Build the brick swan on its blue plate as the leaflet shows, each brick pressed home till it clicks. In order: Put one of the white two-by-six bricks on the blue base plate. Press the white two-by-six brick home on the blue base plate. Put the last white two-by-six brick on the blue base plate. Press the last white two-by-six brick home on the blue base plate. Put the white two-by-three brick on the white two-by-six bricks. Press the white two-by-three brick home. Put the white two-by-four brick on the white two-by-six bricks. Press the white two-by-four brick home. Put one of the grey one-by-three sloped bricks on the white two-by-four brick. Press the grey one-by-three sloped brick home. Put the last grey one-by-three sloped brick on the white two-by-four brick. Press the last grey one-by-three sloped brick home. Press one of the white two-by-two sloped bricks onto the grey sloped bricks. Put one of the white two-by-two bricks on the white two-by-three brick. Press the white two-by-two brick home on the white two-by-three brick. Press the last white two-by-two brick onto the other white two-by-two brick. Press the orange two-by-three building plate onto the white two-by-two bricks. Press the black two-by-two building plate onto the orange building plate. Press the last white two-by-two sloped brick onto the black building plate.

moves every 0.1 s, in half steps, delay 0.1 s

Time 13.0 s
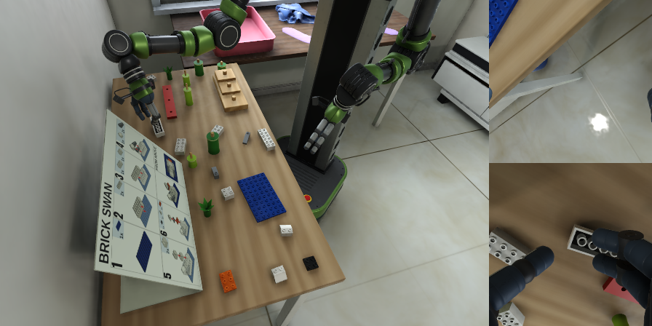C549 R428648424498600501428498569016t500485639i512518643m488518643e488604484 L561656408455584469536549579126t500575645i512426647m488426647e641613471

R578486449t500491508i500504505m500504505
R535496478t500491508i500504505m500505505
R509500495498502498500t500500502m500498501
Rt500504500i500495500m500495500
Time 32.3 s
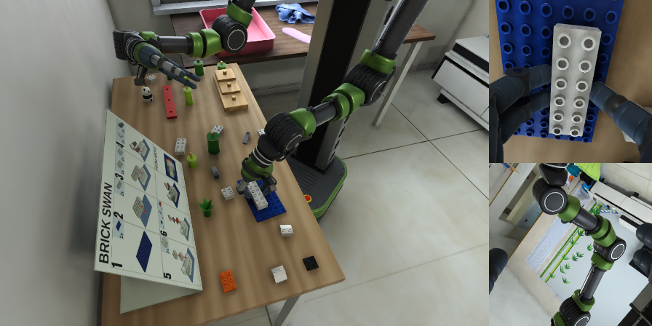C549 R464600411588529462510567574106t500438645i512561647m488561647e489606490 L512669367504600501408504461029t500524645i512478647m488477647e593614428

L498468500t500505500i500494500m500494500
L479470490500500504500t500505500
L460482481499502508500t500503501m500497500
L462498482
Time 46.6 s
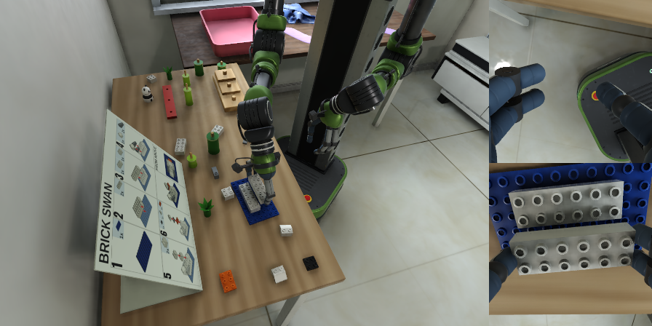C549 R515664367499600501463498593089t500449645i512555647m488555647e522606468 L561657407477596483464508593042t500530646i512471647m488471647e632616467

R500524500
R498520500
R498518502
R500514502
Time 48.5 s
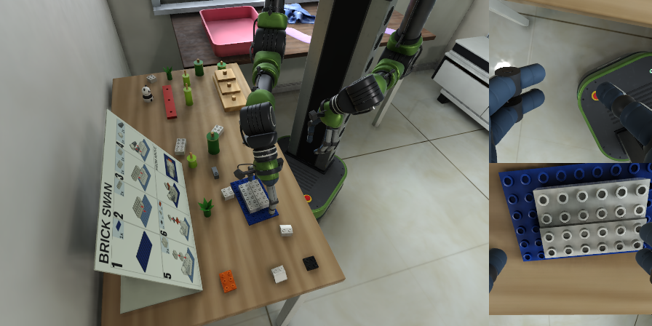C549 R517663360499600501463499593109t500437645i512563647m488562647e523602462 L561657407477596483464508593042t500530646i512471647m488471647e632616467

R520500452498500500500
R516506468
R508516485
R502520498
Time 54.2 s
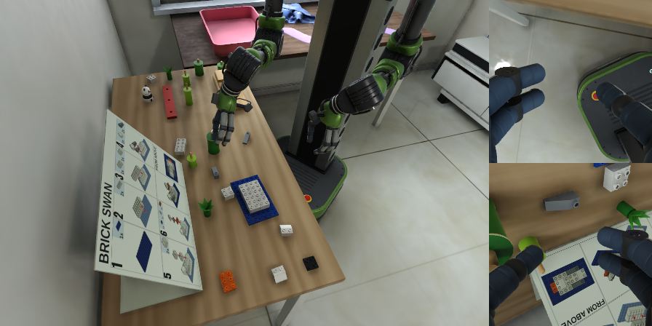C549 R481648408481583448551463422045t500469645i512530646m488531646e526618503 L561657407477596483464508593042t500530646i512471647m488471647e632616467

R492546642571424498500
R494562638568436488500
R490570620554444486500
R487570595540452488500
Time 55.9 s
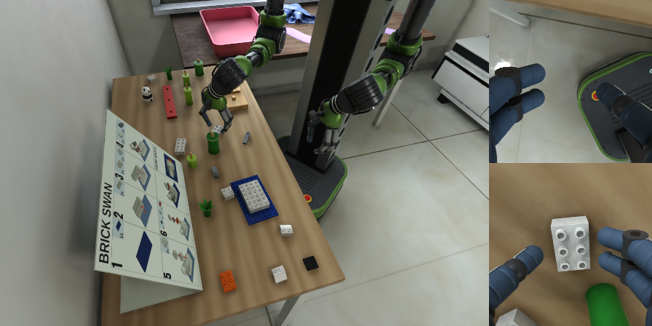C549 R478668439502600499591498458045t500469645i512530646m488531646e528619511 L561657407477596483464508593042t500530646i512471647m488471647e632616467

R500508500
R502508500
R500510502
R502512500
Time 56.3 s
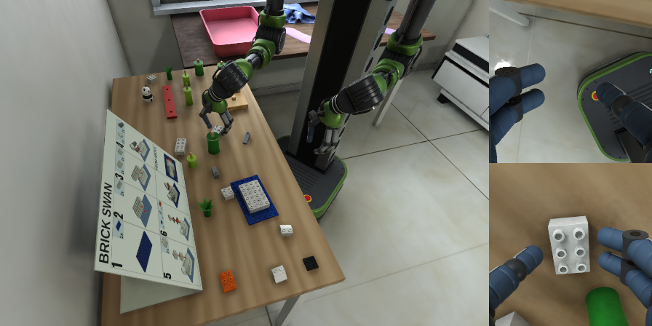C549 R478670439501600500591499458045t500469645i512530646m488531646e528619511 L561657407477596483464508593042t500530646i512471647m488471647e632616467

hold
hold
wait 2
R500498502t500504500i500496500m500495500
hold
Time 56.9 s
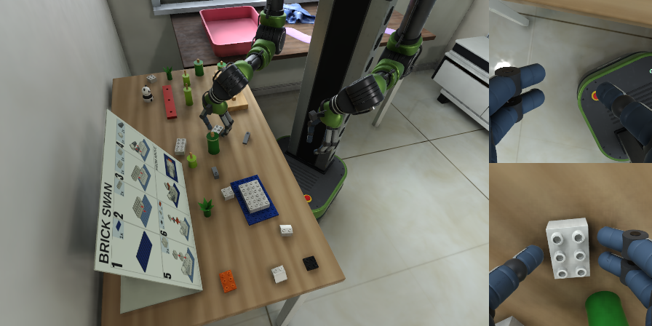C549 R478671439501600500591499458045t500469645i512530646m488531646e528619511 L561657407477596483464508593042t500530646i512471647m488471647e632616467

Ri500496500m500495500
Rt500504500i500496500m500495500
Rt500504500i500496500m500495500
Ri500496500m500495500
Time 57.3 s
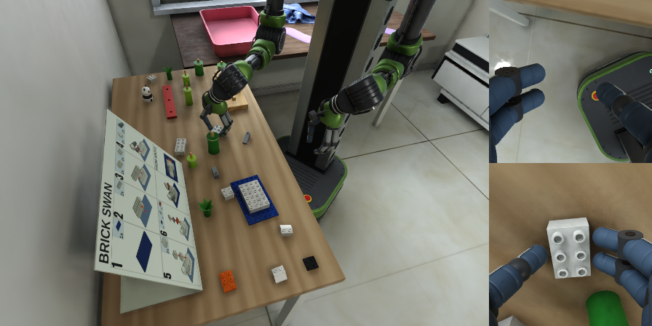C549 R478671439501600500591499458034t500473645i512525646m488524646e528619511 L561657407477596483464508593042t500530646i512471647m488471647e632616467

Rt500504500i500496500m500495500
Rt500501500i500496500m500495500
Rt500499500i500496500m500501500
Rt500510497i500493498m500492497
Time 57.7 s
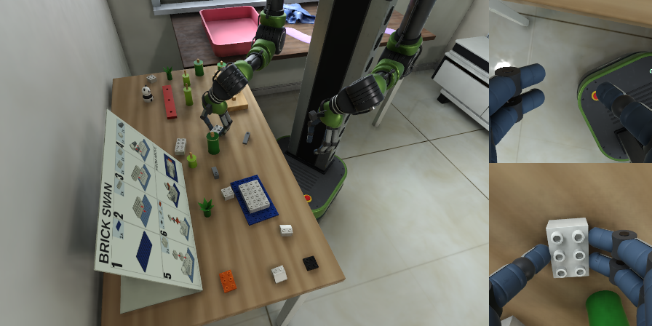C549 R478671439501600500591499458030t500475645i512521646m488521647e528619510 L561657407477596483464508593042t500530646i512471647m488471647e632616467

Rt500521492i500486495m500484494
Rt500530486i500480492m500477491
R502492502t500528487
R502480502t500527488i500479491m500477491
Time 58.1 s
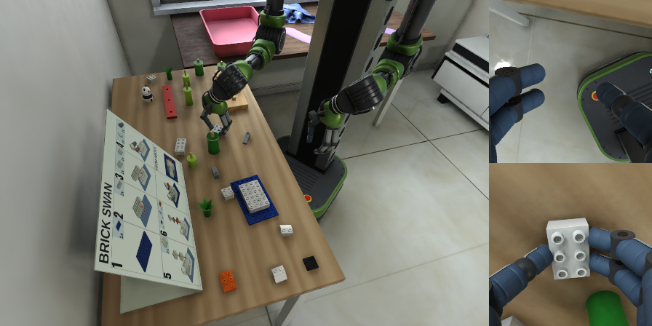C549 R478671439501600500591499458025t500478644i512521646m488521646e528619511 L561657407477596483464508593042t500530646i512471647m488471647e632616467

R502456500500498500500t500526489
R502424496500494500500
R510396479500486500500
R524378452500474500500
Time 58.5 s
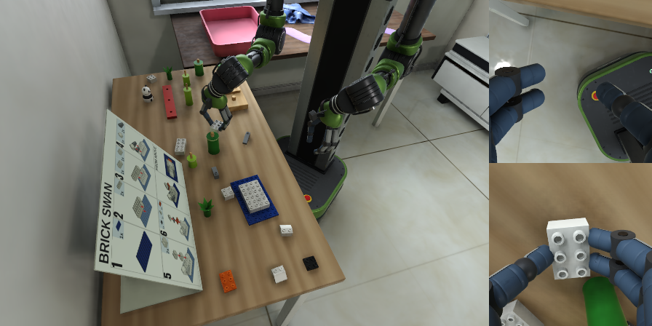C549 R478663438501600500592499460025t500478644i512521646m488520646e527619510 L561657407477596483464508593042t500530646i512471647m488471647e632616467

R540386418500464500500
R553412385500456500500
R564446362500452500500
R570476349500448500500
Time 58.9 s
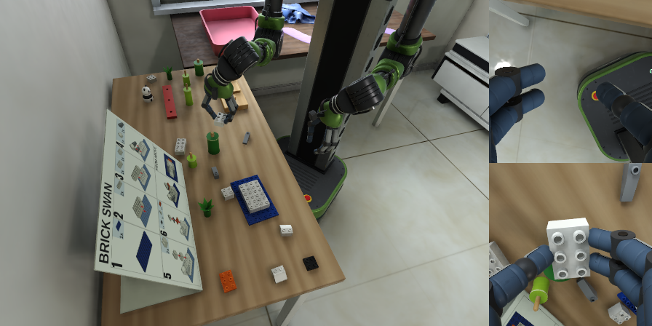C549 R486644421501600500599499483025t500478644i512521646m488520646e524617496 L561657407477596483464508593042t500530646i512471647m488471647e632616467

R572498345500446500500
R572514345498446500500
R572528347498448498500
R571538349498452498500
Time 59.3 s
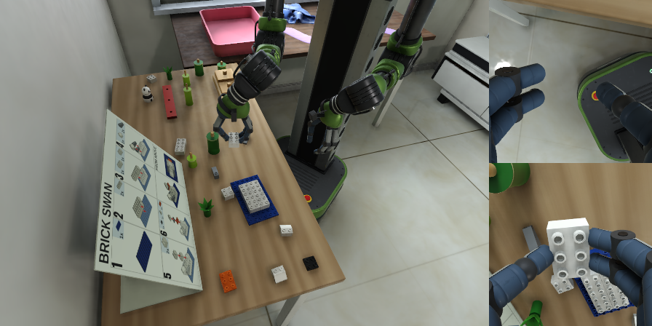C549 R498646394501600501599499515025t500478644i512521646m488520646e525612479 L561657407477596483464508593042t500530646i512471647m488471647e632616467

R564548364498458498500
R553558387496468500500
R535562423496478500500
R521556458496488500500
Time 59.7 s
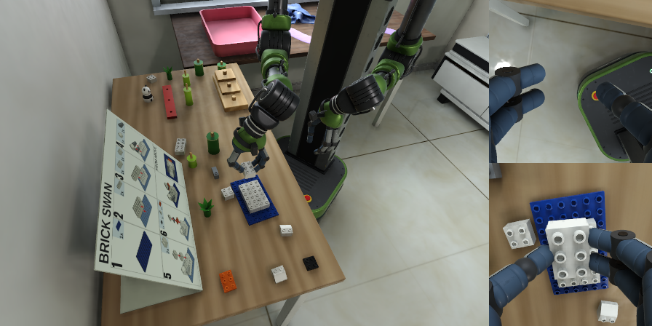C549 R507654374501600502594499535025t500478644i512521646m488520646e527605465 L561657406477596483464508593042t500530646i512471647m488471647e632616467

R508540485
R500522498
hold
hold
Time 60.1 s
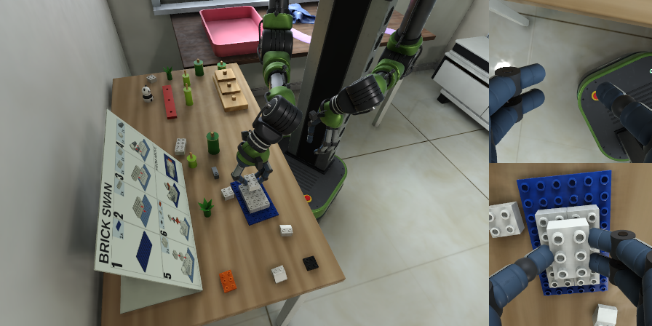C549 R508659371501600501593499537025t500478644i512521646m488520646e528604464 L561657407477596483464508593042t500530646i512471647m488471647e632616467

R500500504
hold
R500500504
R500506502502498496500
R500512502505498494500
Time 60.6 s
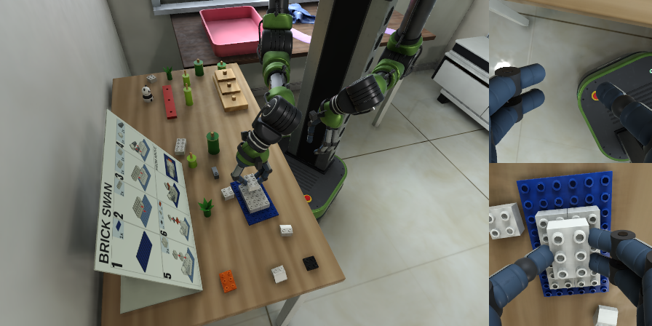C549 R508660372502600501593498537025t500478644i512521646m488520646e527604464 L561657407477596483464508593042t500530646i512471647m488471647e632616467

R500516502505498494500
R500516502
R500514502
R500514502
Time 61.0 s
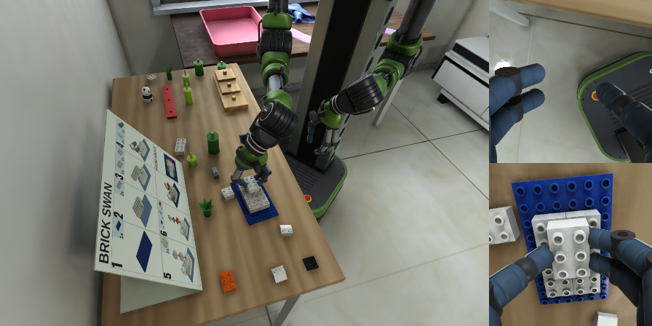C549 R508663372504600503592495538025t500478644i512521646m488520646e527603463 L561657406477596483464508593042t500530646i512471647m488471647e632616467

Rt500525490i500478491
hold
hold
R500500504502500500500t500519493i500483494m500482494
Rt500507498i500494498m500494498
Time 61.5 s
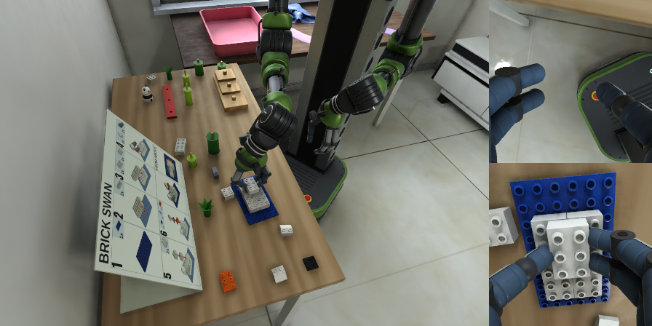C549 R508664372504600503592495538025t500478644i512521646m488520646e527603463 L561657407477596483464508593042t500530646i512471647m488471647e632616467

R500496504t500499500i500501500m500501500
R500492504t500498500i500502500m500502500
R502474502t500497500i500503500m500503500
R498458500t500497500i500504500m500504500
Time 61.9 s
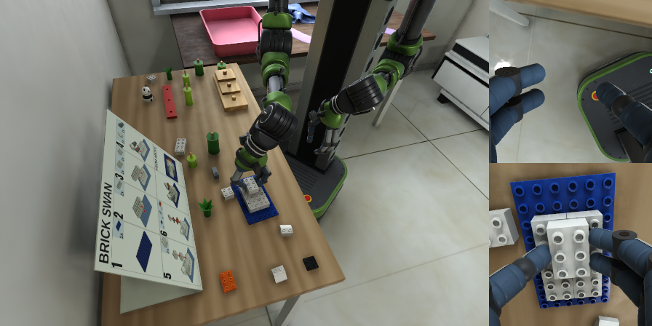C549 R508664372504600504592495538030t500476644i512523646m488523646e527603463 L561657406477596483464508593042t500530646i512471647m488471647e632616467

R489462495498500504500t500494501i500506500m500506500
R475478493495500506500t500496501
R465494488493502505500t500497501m500504500
R463500488493502505500
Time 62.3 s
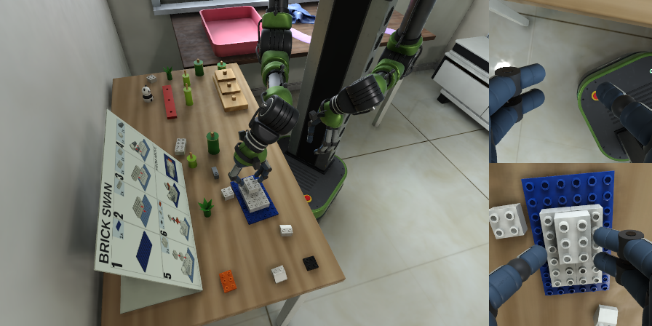C549 R507658371502600503592497538040t500471645i512528646m488527646e527603463 L561657407477596483464508593042t500530646i512471647m488471647e632616467

R473508491
R486516498t500499500
R496520504
R500520504
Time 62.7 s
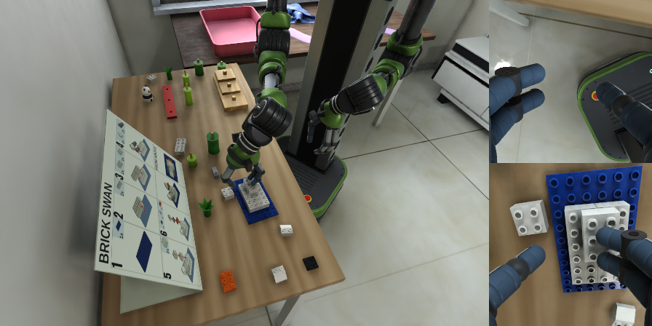C549 R502660369500600500593500537042t500470645i512529646m488529647e525602462 L561657406477596483464508593042t500530646i512471647m488471647e632616467

R501518506
R501522508502500500500i500501501
R501526508
R501526508i500502501m500502501
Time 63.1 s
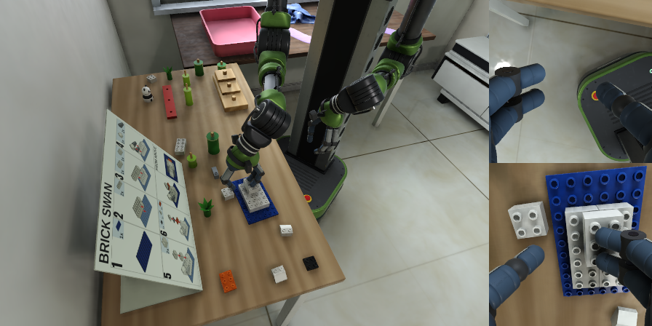C549 R502661369501600500593499537042t500469645i512528646m488528646e525602461 L561657407477596483464508593042t500530646i512471647m488471647e632616467

R501524508i500503502
Rm500503502
Ri500504502
Ri500505502m500504502
Rm500505503
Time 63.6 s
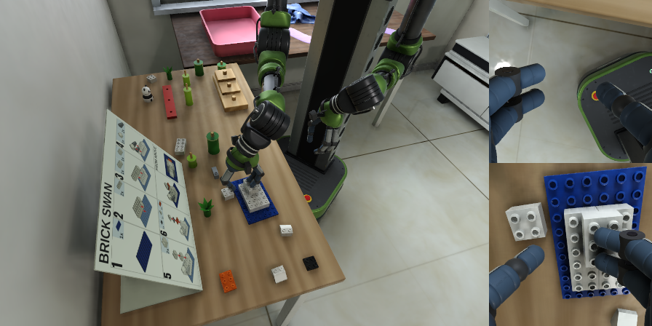C549 R502662369502600500593498537041t500469645i512527646m488527646e525602461 L561657407477596483464508593042t500530646i512471647m488471647e632616467

Ri500506503
R501514508t500499500i500507503m500507503
R502504504500500504500i500507503
R500492502i500508502
R502484502m500507502
R504474502i500506501
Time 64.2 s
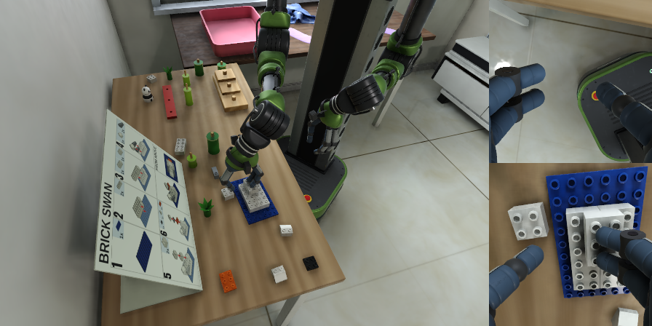C549 R501661369501600501593499537046t500469645i512531648m488531648e525602461 L561657406477596483464507593042t500530646i512471647m488471647e632616467

R504468502i500501500
R497454508i500497499m500497499
R486438517500502500500i500496498m500496498
R461434538500506500500i500496499
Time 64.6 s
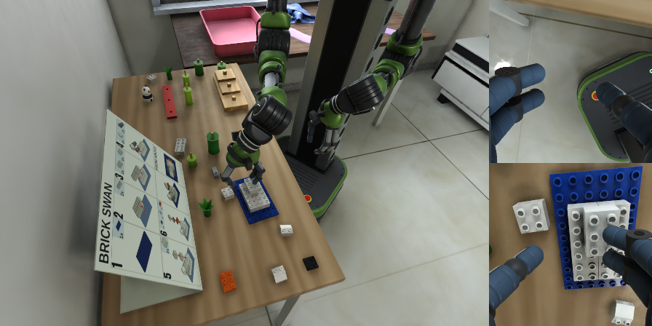C549 R501655369500600500593500537048t500469645i512533648m488533648e525603462 L561657407477596483464508593042t500530646i512471647m488471647e632616467

R430444567500512500500m500498499
R405462590500516500500i500499500
R392480604500520500500
R387492610500522498500
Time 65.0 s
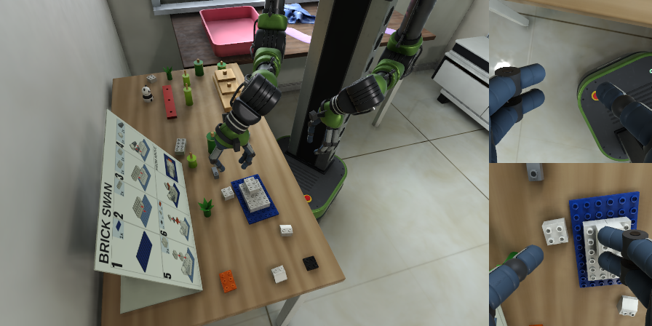C549 R492647378500600500595500532045t500469645i512530647m488531647e522606468 L561657406477596483464507593042t500530646i512471647m488471647e632616467

R387502610500524498500
R387508610502524498500
R387512610502524500500
R387518608502522500500
